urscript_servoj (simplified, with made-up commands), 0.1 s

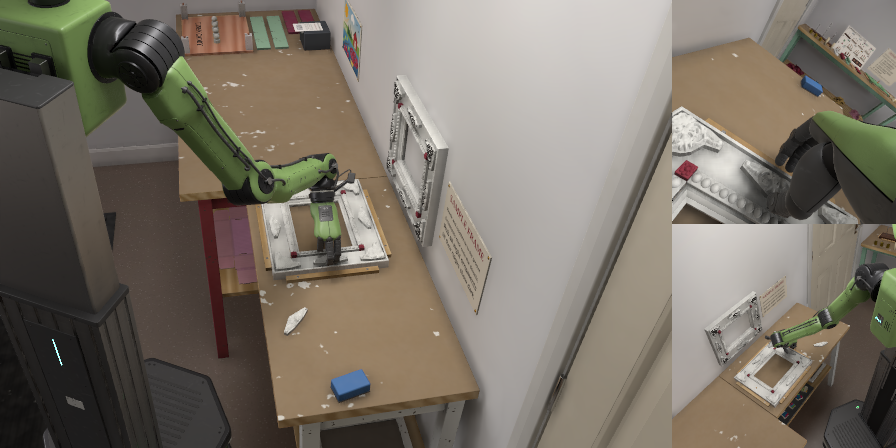R joints 11 25 59 -103 139, 327 -467 49, -2 0 -100, -88 -48 1, 33, tips 15 23 125, 24 71 125, 7 71 125, -10 43 56. Torso joints 889. Base. Camera -836 -846 1171, 73 23 -64, 33 -94 3
servoj([0.1970, 0.4311, 1.0372, -1.7902, 2.4319])
rq_move(168)
set_thumb([0.015, 0.023, 0.125])
set_index([0.024, 0.071, 0.125])
set_middle([0.007, 0.071, 0.125])
set_ring([-0.010, 0.043, 0.056])
set_torso([0.889])
set_base([0.000, 0.000, 0.0000])

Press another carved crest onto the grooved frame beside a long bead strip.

servoj([0.1701, 0.4395, 1.1104, -1.8285, 2.4410])
rq_move(165)
set_ring([-0.010, 0.042, 0.061])
set_base([0.000, 0.000, -0.0002])
